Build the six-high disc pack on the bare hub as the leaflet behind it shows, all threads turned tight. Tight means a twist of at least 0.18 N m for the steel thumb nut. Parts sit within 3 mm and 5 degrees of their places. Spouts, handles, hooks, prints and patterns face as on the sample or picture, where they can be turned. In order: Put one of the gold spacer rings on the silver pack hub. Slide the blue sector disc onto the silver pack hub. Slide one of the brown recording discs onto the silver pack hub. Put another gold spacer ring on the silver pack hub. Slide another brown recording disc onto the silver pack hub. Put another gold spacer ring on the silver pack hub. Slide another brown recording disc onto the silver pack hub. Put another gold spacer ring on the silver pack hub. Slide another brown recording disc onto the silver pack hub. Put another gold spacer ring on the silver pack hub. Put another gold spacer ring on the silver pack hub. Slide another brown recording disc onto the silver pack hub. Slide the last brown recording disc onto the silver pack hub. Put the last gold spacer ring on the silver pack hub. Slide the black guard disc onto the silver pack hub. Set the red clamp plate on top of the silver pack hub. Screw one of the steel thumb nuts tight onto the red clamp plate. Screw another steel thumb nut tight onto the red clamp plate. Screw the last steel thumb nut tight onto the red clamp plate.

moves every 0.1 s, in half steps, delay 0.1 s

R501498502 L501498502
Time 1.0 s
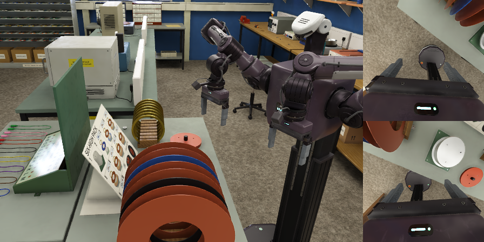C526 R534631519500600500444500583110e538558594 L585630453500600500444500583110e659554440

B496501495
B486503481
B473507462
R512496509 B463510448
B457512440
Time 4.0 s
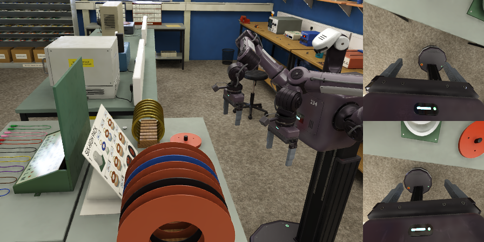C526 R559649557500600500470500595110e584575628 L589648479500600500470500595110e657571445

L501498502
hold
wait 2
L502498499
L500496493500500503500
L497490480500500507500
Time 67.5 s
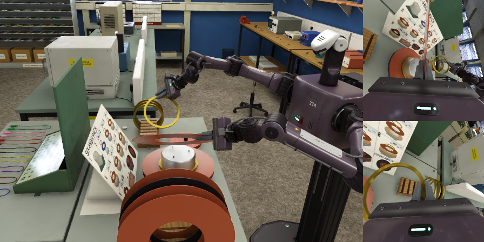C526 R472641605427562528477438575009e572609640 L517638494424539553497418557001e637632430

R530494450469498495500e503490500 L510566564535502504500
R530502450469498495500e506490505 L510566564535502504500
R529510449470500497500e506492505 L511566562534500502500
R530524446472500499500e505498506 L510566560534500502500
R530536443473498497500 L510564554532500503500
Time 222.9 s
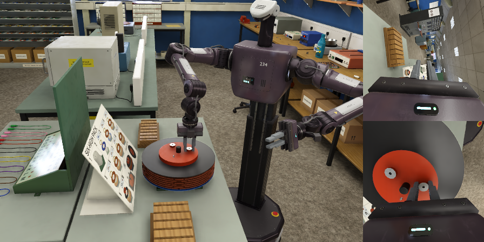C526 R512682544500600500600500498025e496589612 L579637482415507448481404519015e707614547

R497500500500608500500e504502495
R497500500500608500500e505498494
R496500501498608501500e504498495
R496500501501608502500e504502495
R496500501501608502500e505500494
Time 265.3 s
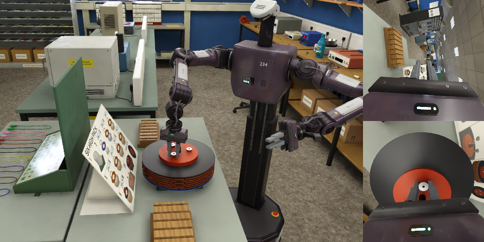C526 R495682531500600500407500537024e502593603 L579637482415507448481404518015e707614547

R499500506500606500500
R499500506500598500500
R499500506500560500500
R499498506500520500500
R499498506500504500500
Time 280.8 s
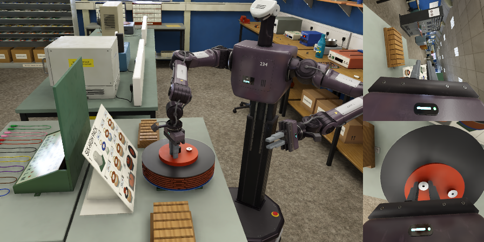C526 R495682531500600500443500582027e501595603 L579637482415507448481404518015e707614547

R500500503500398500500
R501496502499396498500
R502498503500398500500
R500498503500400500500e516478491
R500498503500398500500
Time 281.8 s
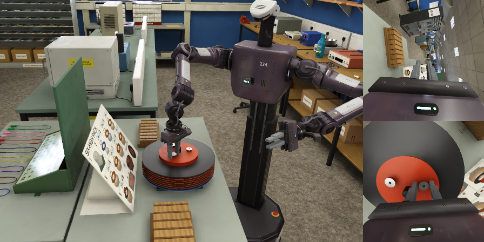C526 R494682531500600500437500422031e504587602 L579637482415507448481404519015e707614547

R501500504500400500500e504506495
R501500504500398500500e505504494
R498498504500398500500e505506494
R498498504500398500500e504508495
R501500504500398500500
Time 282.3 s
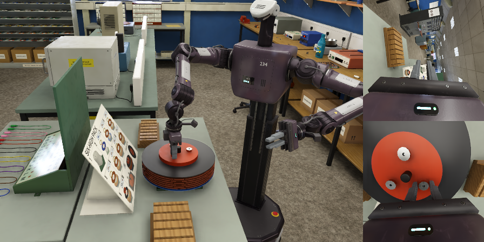C526 R494682531500600500529500404031e504587602 L579637482415507448481404518015e707614547

R501500504499398498500e505502494
R501498504499398498500e502506496
R500498503500398500500e504510495
R500498503500398500500e505508494
R501500504500398500500
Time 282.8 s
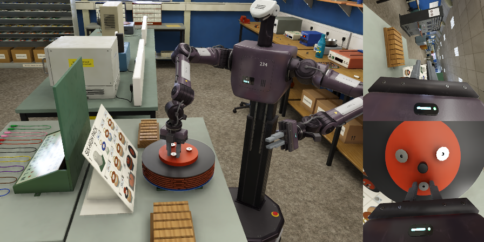C526 R495682531500600500595500470031e504587602 L579637482415507448481404519015e707614547

R500498503500398500500e507502492
R500498503500398500500e504508495
R499500506500398500500e504506495
R499500506500398500500e504506495
R500498503499398498500e504506495
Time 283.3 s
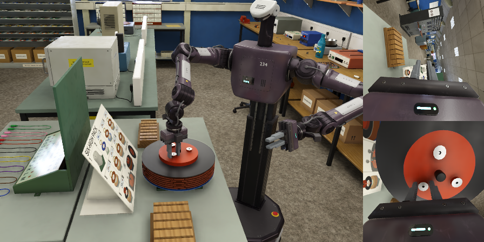C526 R495682531499600500578500563031e504587602 L579637482415507448481404519015e707614547

R501498504499398498500
R501498504500398500500
R500498503500406500500
R500498503500442500500
hold
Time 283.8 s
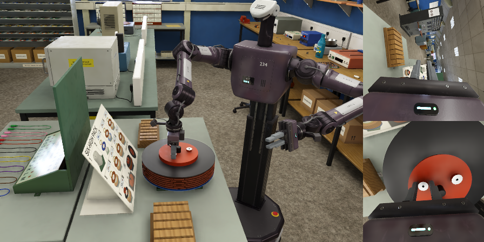C526 R495682531500600500496500600031e506583602 L579637482415507448481404519015e707614547

R501500504500498500500
hold
R501500504500500500469
R500498503500504500500
R498498504500510500500
R498498504500522500500
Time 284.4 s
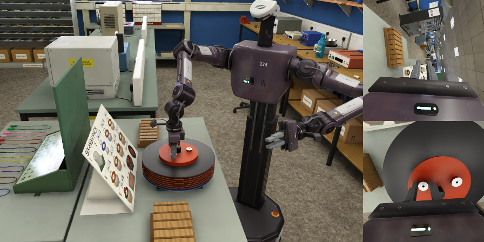C526 R494682531500600500496500600031e506583602 L579637482415507448481404519015e707614547

R498500504500536500500
R498500504500566500500
R498500504500594500500
R498500504500604500500
R498500504500606500500
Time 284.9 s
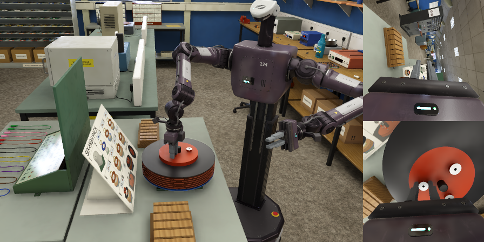C526 R494682531500600500554500584025e504588602 L579637482415507448481404519015e707614547

R500500503500606500500
R498500504500608500500
R498500504500608500500e502518493
R498500504500606500500
R498500504500606500500e505506494
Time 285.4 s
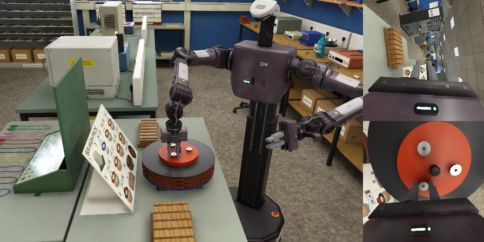C526 R495682531500600500600500508025e502592603 L579637482415507448481404519015e707614547

R498500504500606500500e508500491
R498500504500606500500e507502492
R498500504500608500500e507504492
R498500504500608500500e508500491
R498500504500606500500
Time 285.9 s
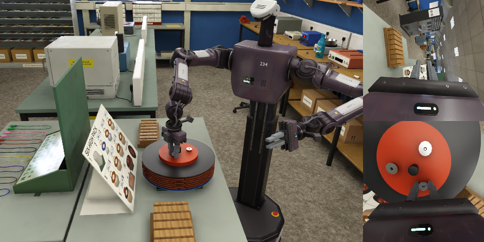C526 R495682531500600500559500419025e502593603 L579637482415507448481404519015e707614547

R498500504500606500500e505506494
R498500504500608500500e508500491
R498500504500608500500e507502492
R498500504500606500500e507502492
R498500504500606500500e507504492
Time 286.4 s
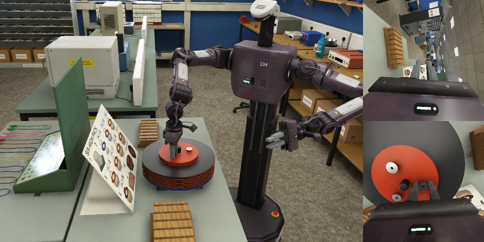C526 R495682531500600500453500412025e502593603 L579637482415507448481404519015e707614547

R498500504500606500500e507504492
R498500504500606500500e507504492
R498500504500606500500e507504492
R498500504500608500500e507506492
R499500506500608500500e507502492
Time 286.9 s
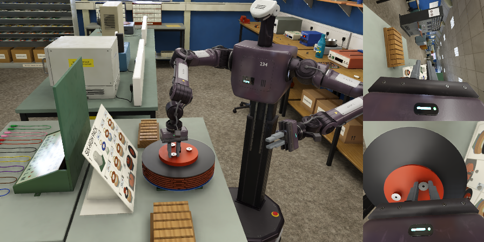C526 R495682531500600500401500484025e502593603 L579637482415507448481404519015e707614547

R499500506500606500500e507502492
R499500506500606500500e505506494
R499500506500608500500
R499500506500600500500
R499500506500560500500
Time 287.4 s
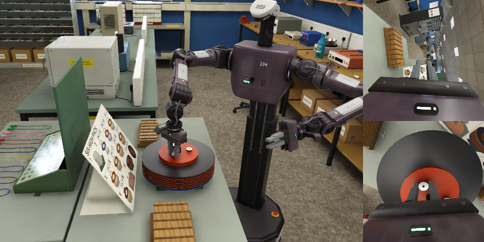C526 R494682531500600500435500576025e502594603 L579637482415507448481404519015e707614547

R499500506500520500500
hold
hold
R499500506500494500510
R499500506500482500507
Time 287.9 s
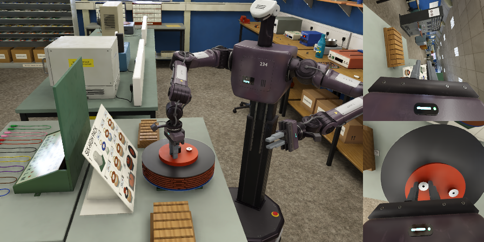C526 R494682531500600500458500591025e501596603 L579637482415507448481404519015e707614547

R499500506500446500500e508486494
R499500506500408500500
R500498503499392498500
R501498502499390498500
R502498503500392500500e516480488
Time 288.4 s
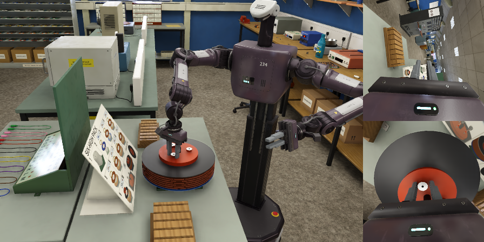C526 R494682531500600500414500551032e502592603 L579637482415507448481404519015e707614547

R502498503500392500500
R500498503500390500500
R500498503500390500500e510494493
R501498504500392500500e505504494
R499500506500392500500e502508496
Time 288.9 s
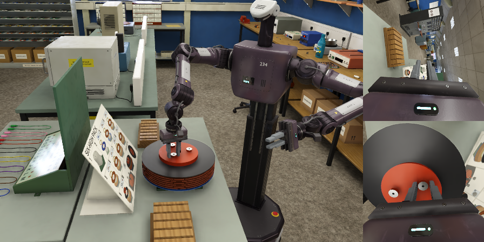C526 R494682531500600500419500442032e504587602 L579637482415507448481404519015e707614547

R498500504499392498500e504506495
R500498503499392498500e505504494
R502498503498392501500e505504494
R501500504498390501500e505504494
R501498504500390500500e505504494
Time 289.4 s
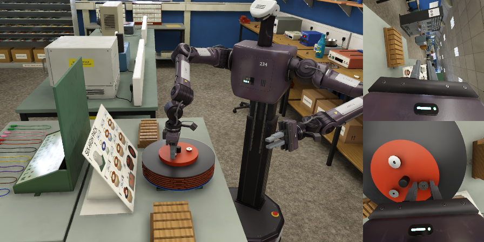C526 R495682531500600500508500400032e504587603 L579637482415507448481404518015e707614547

R500498503500392500500e507504492
R500500503500392500500e507504492
R498500504500392500500e505506494
R499498506500392500500e504506495
R501498504500390500500e504506495
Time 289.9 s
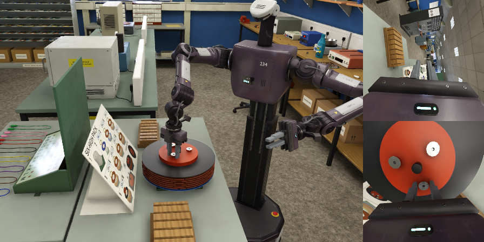C526 R494682531500600500590500457032e504587602 L579637482415507448481404519015e707614547

R501498504499390498500e504506495
R501500504499392498500e505504494
R500498503500392500500e508502491
R500498503500390500500e507504492
R501500504500392500500e504506495
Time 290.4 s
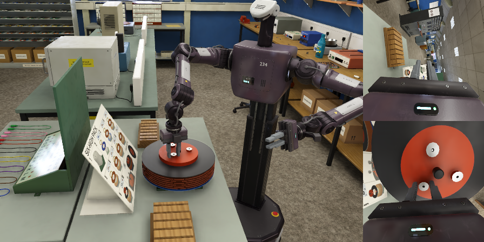C526 R494682531500600500583500556032e504587602 L579637482415507448481404519015e707614547

R499500506500392500500
R498498504500390500500
R500498503499398498500
R501498504500438500500
R500498503
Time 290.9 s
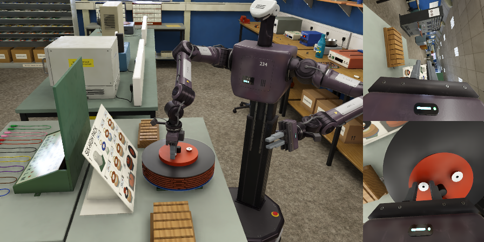C526 R494682531500600500506500600032e506583602 L579637482415507448481404519015e707614547

R500498503500498500500
hold
R501500504499500498468
R501500504499504498500
R501498504500510500500
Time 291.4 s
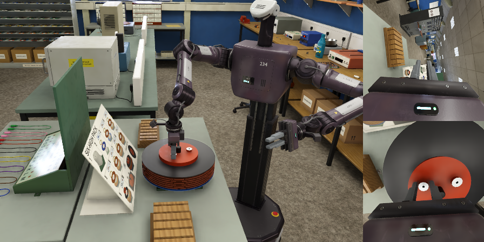C526 R494682531500600500497500600032e506583602 L579637482415507448481404518015e707614547

R500498503500522500500
R501498504500536500500
R501498504500564500500
R500498503500590500500
R500498503500602500500
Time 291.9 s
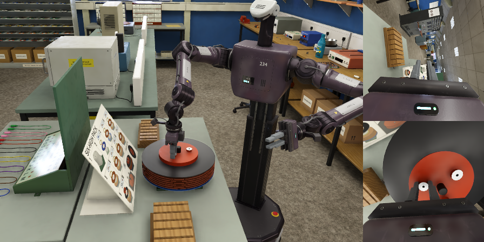C526 R494682531500600500528500596024e505585602 L579637482415507448481404519015e707614547

R500498503500604500500
R500498503500604500500
R500498503500604500500
R500498503500602500500
R500498503500602500500e504510495
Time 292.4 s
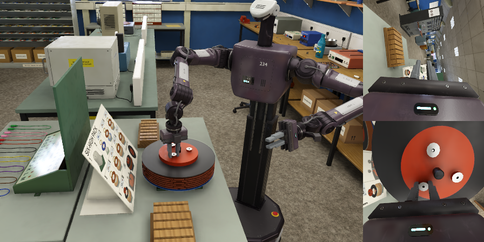C526 R495682531500600500595500530024e503592603 L579637482415507448481404519015e707614547

R498498501500604500500e508504491
R498498501500604500500e508504491
R497498502498604501500e505504494
R497498502498604501500e505502494
R497498502501604502500e508502491
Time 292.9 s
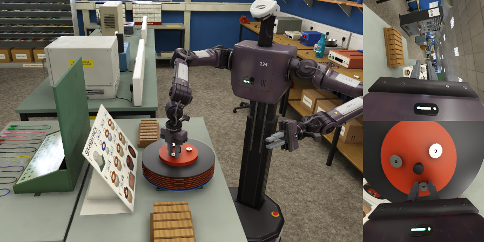C526 R495682531501600500577500437024e502593603 L579637482415507448481404519015e707614547

R497498502501604502500e508504491
R497498502501604502500e508502491
R497498502501604502500e508502491
R495498504501604502500e508504491
R496498505501604502500e508502491
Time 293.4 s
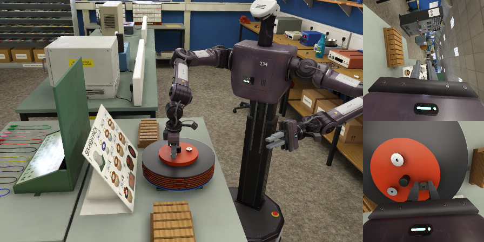C526 R495682531500600500489500401024e502593603 L579637482415507448481404519015e707614547

R496498505500604500500e507500492
R496498505500604500500e507502492
R496496505500604500500e508500491
R496496505500604500500
R496496505500604500500e507504492
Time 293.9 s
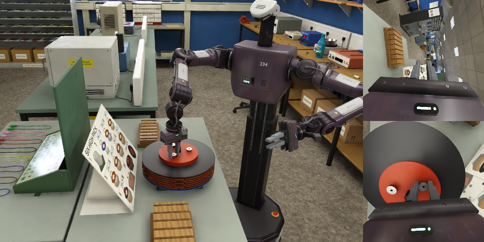C526 R495682531500600500411500455024e502593603 L579637482415507448481404518015e707614547

R498496507500604500500e508498491
R499496506500604500500e507502492
R499496506500600500500e508500491
R499496506500574500500
R499496506500544500500
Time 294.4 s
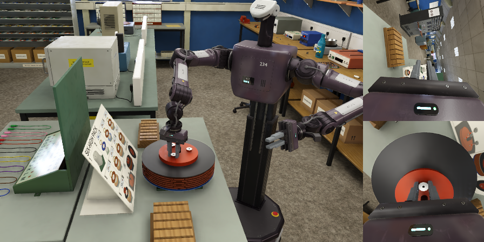C526 R494683531500600500412500547024e502593603 L579637482415507448481404519015e707614547

R499496506500524500500
hold
hold
R499496506500506500518
hold
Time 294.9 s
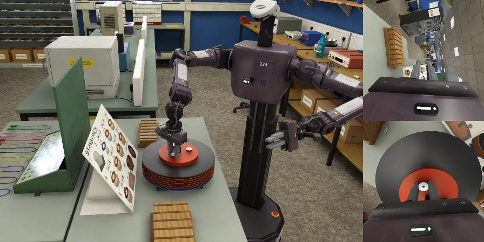C526 R494682531500600500422500563024e502593603 L579637482415507448481404518015e707614547

hold
hold
hold
hold
hold
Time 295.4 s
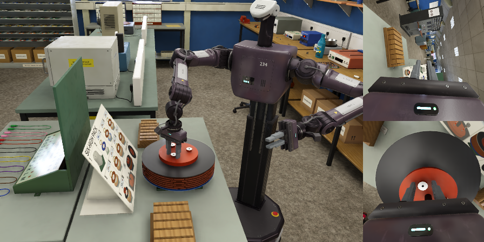C526 R494682531500600500423500564042e502593603 L579637482415507448481404519015e707614547

hold
hold
hold
R501492504500496500500
R501480504500492500500
R500462507500488500500e506472501
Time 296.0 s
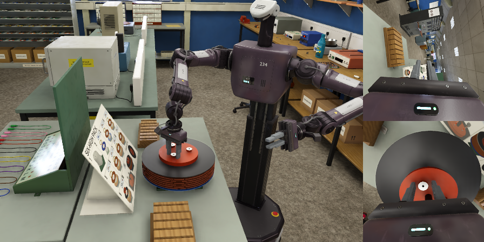C526 R494682531500600500423500564042e502593603 L579637482415507448481404519015e707614547

R500446513500482500500e505456506
R497434527500474500500e497448520
R497428540500470500500e492440533
R497426547499470498500e491438539
R496430548500472500500
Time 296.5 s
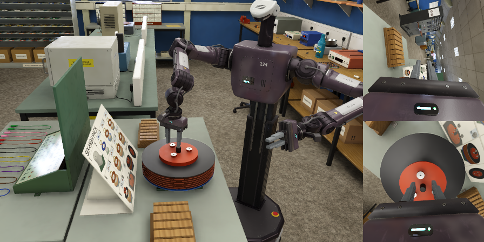C526 R494667536499600500412500547042e500580609 L579637482415507448481404519015e707614547

R496448538500478500500
R499468523502486499500
R500486510
R501496504
hold
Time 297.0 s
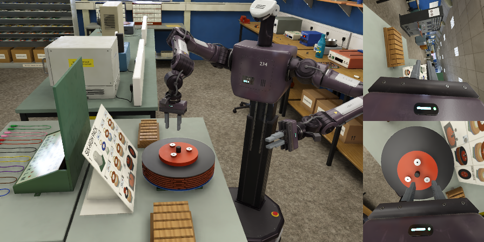C526 R493655544500600500405500531042e498571617 L579637482415507448481404519015e707614547

hold
hold
hold
hold
hold
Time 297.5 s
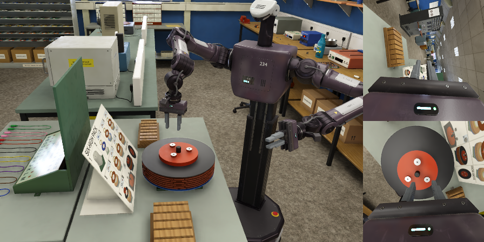C526 R493655544500600500405500531042e498571618 L579637482415507448481404519015e707614547

hold
hold
hold
hold
hold
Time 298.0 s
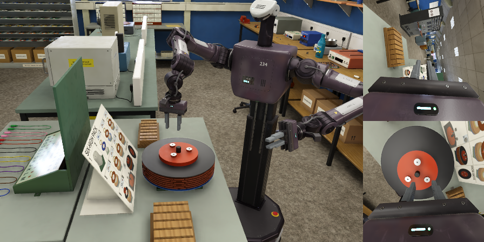C526 R493655544500600500405500531042e498571617 L579637482415507448481404519015e707614547

hold
hold
hold
hold
hold
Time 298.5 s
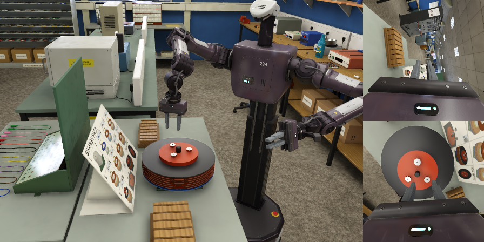C526 R493655544500600500405500531042e498571617 L579637482415507448481404519015e707614547

done
